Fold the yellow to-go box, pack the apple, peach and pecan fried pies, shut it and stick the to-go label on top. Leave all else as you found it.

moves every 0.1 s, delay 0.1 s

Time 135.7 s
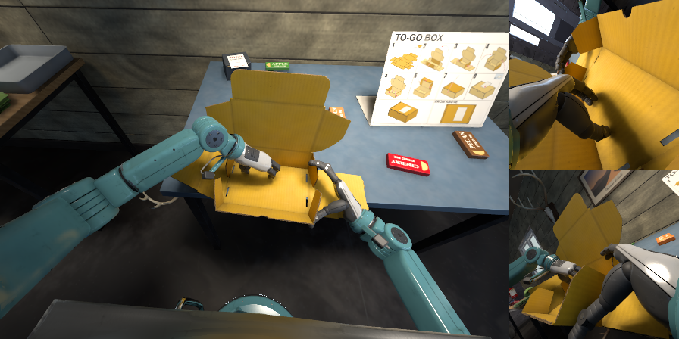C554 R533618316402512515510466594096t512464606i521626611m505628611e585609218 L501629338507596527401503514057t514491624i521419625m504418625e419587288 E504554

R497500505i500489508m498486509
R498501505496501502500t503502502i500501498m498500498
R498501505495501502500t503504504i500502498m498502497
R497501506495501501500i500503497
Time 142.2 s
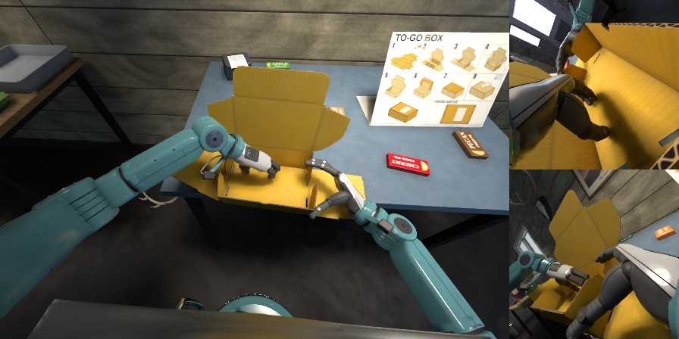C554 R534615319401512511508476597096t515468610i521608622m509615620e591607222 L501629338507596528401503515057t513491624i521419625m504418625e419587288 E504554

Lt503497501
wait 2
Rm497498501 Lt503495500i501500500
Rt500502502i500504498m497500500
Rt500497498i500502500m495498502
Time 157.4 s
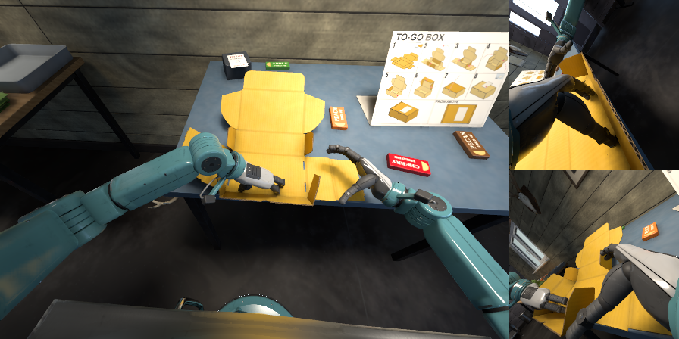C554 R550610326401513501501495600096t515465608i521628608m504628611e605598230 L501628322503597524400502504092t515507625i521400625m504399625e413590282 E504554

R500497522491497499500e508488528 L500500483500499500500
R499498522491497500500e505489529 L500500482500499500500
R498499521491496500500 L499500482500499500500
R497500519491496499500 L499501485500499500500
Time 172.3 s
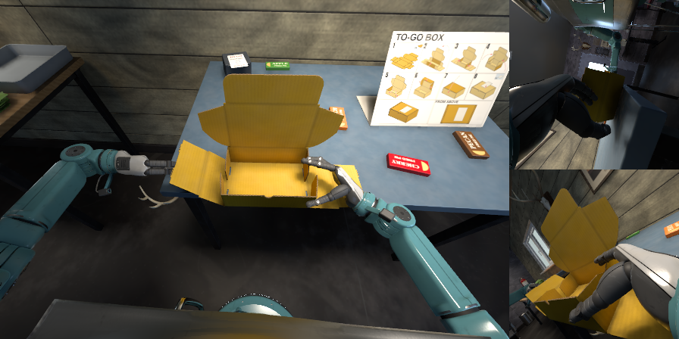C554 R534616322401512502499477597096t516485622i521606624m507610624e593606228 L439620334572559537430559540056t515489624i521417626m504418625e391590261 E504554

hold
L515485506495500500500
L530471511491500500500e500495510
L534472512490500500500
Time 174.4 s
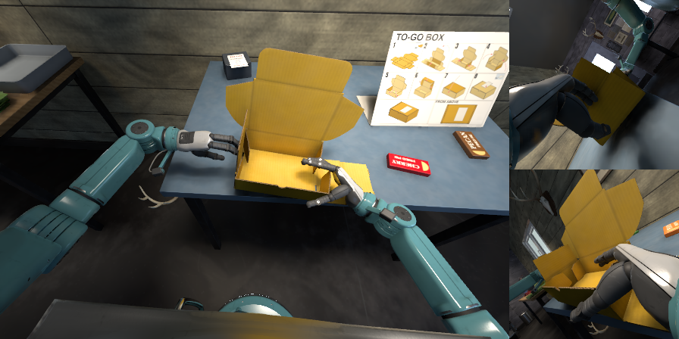C554 R534616322401512502499477597096t515486622i521606624m505608624e593606228 L479611342571568517430569520054t515489624i521421625m504418625e406591276 E504554

L492502500i501491500
L485502501
L479501502501500500500
L468501505504501500500m500501499
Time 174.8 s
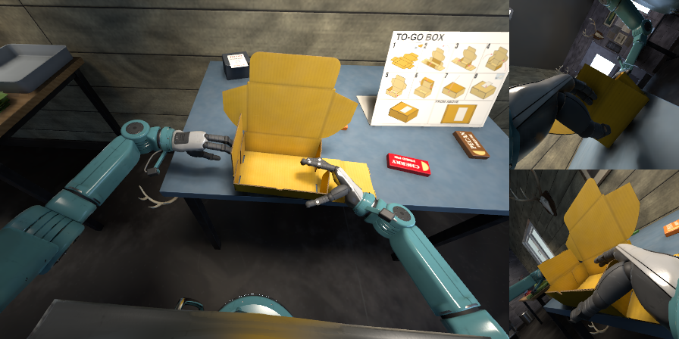C554 R534616322401512502499478597096t515486622i521606624m505608624e593606228 L475612342571568517430569520058t515489624i522414625m504417626e405591275 E504554

L459501506507503500500i500499500
L455501507509504500500i499503501
L457500507509504499500i499505500
L459501507510504499500
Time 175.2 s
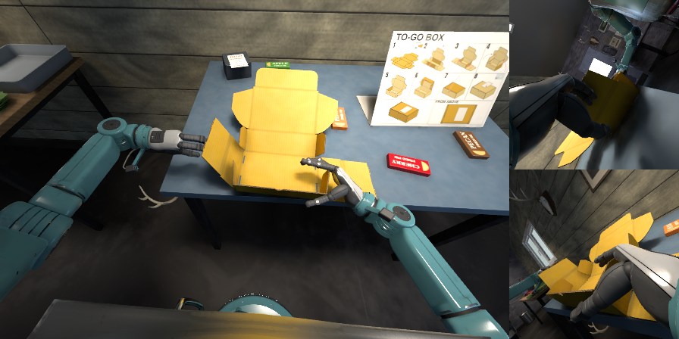C554 R534616322401512502499478598096t515486622i521606624m505608624e593606228 L458612344572566521431566530058t515489624i521414626m504418625e401588276 E504554

L460499507511504500500t500504500i500499500m500495501
L461492503507503500500t500510500i500491500m500490500e490483508
L464482498503501501500t500515500i500486500m500485500
L480468493500499503500t500514500i500486500m500486500
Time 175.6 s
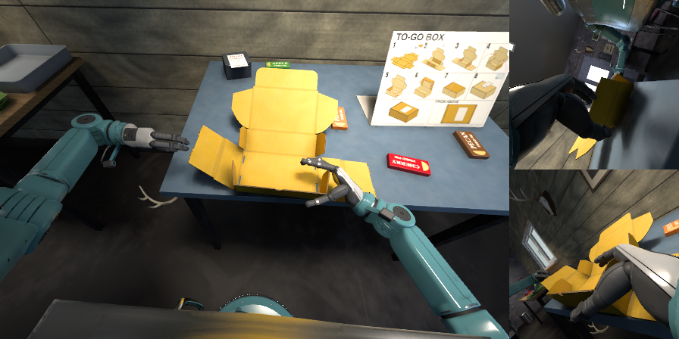C554 R534616322401512502500478598096t515486622i521606624m505608624e593606228 L441609346574562525434563541068t515495625i521411626m504411625e399582280 E504554

L500457490498497506500
L520458487497495511500
L533466485497494514500
L543479485496493515500e485488491
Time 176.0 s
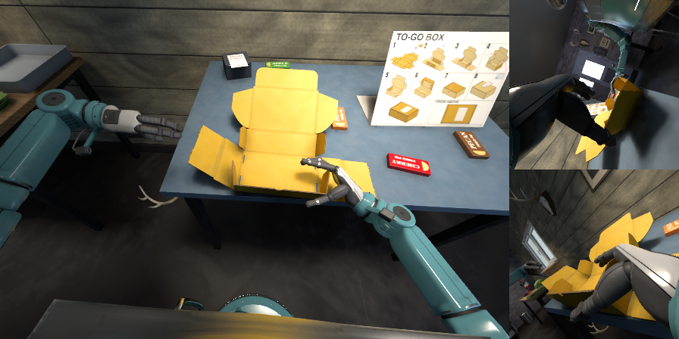C554 R534616322401512502499478598096t515486622i521606624m505608624e593606228 L443593342564572528424555535092t515507624i521399625m504400625e388578273 E504554

L548490487496493516500
L550495488496493516500
L551495489496492515500
L552495489496492515500
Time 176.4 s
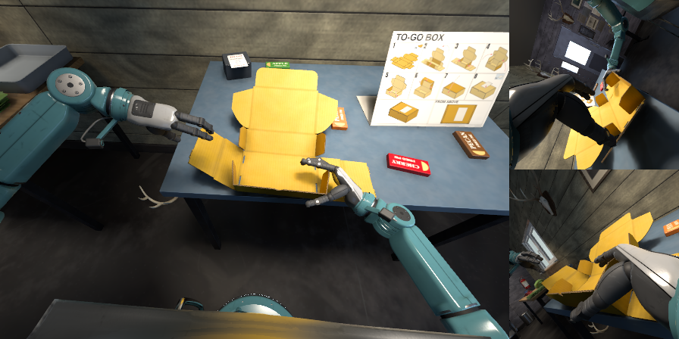C554 R534616322401512502500478598096t515486622i521606624m505608624e593606228 L462590336542586528410536524092t515507625i521400626m504400625e385574272 E504554

L552495489497493516500
L551495489497493516500
L549495489496492516500
L543496491497493513500
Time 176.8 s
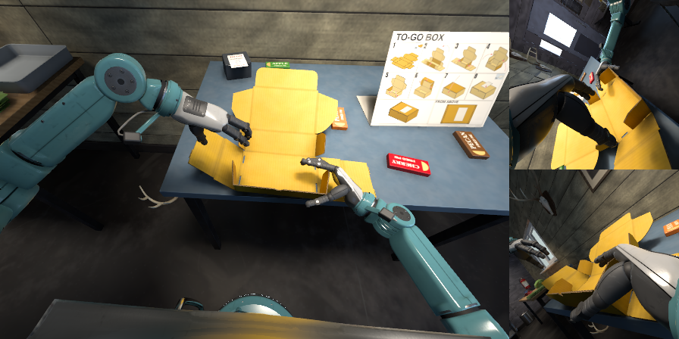C554 R534616322401512502499478598096t515486622i521606624m505608624e593606228 L482588332518595527402515512092t515507625i521400626m504400625e394570285 E504554

L535497493498495510500
L520498496
L507499499500499502500
hold
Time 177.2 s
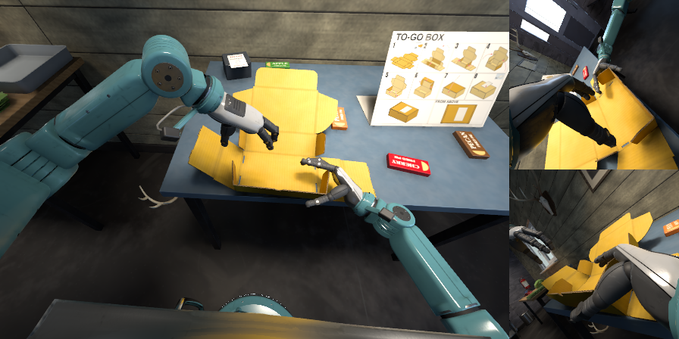C554 R534616322401512502500478598096t515486622i521606624m505608624e593606228 L494587329504597525400503506092t515507625i521400626m504400625e408567295 E504554

L499500500
L501502500
L512510499
L524520498
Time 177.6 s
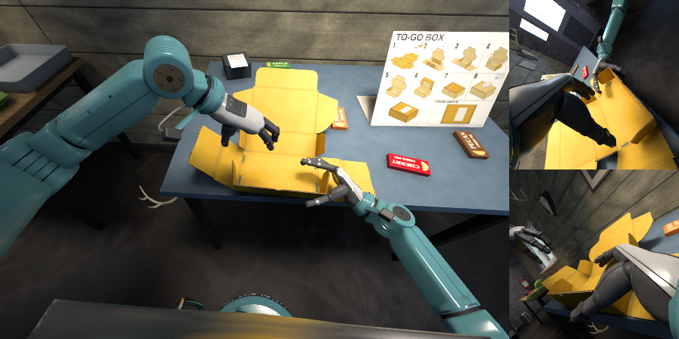C554 R534616322401512502499478598096t515486622i521606624m505608624e593606228 L495588329503597525400502505092t515507625i521400626m504400625e408567296 E504554

L531529498
L530536497
L523542496
L516546496
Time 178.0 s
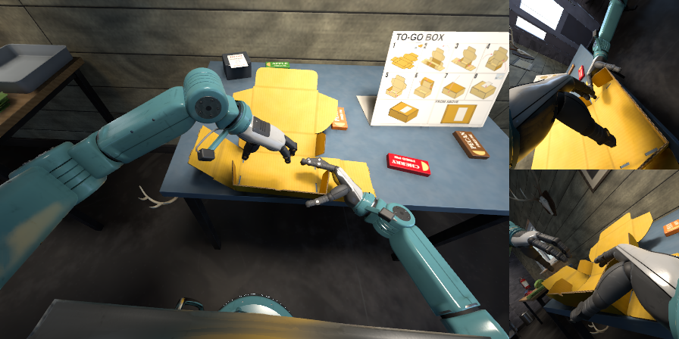C554 R534616322401512502500478598096t515486622i521606624m505608624e593606228 L507601328503597524400502505092t515507625i521400626m504400625e417573296 E504554

L508547497
L503545497
L500540497500501499500
L500533497
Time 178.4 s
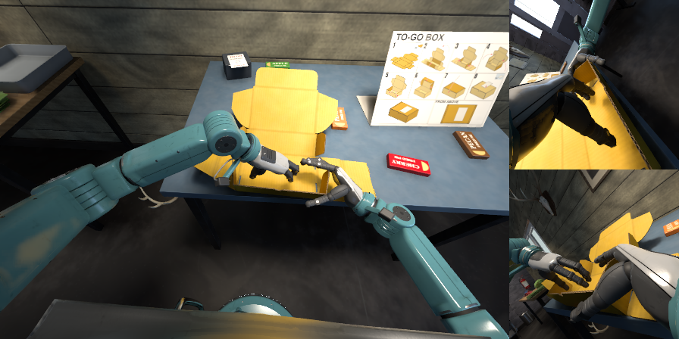C554 R534616322401512502500478598096t515486622i521606624m505608624e593606228 L510620327504597524400502506092t515507625i521400626m504400625e420582292 E504554

L500524498500500500500
R501500500 L500515498
R509500499t500498499i500502499m500502499 L500508498
R518500497t500494498i500507497m500505498
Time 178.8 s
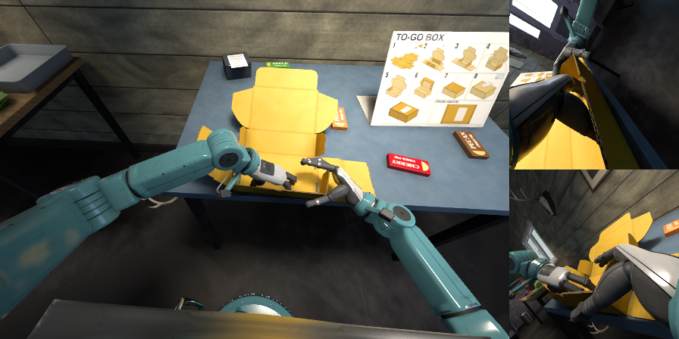C554 R534616322401512502499478598096t515486622i521606624m505608624e593606228 L510629326504597525400503506092t514507624i521400626m504400625e420586288 E504554

R530501495t500493496i500511494m500507496 L499503500
R540500494t500493496i500512494 L499502500t502499500
R547498495t500497497i500508495 L499499499
R547496498t500499499e519488501 L499497498
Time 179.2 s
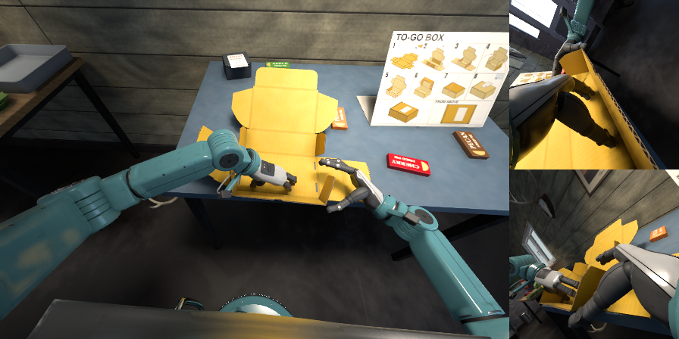C554 R548616320401512502500478598096t515479618i521613621m505614620e597604226 L510629326503597525400502506092t514507624i521399625m504400625e420586288 E504554

R534494502497499500500 L499497494t502500500
R519493504495499500500 L498499491
R511493507494498500500 L498500488
R510492510494498499500 L499500487500499500500t499500500
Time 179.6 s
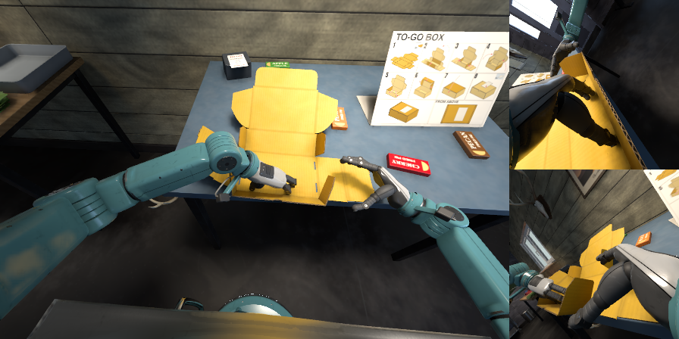C554 R561614320401512501499483599096t515479618i521614621m505615620e604599227 L509628323504597525400502506092t516506624i521399625m504400625e419586288 E504554

R508493513493499499500 L500500485500498500500
R505494515493499500500 L500500483
R502495516494499500500 L500500481500498500500
R500496517494499499500 L500500482500498500500
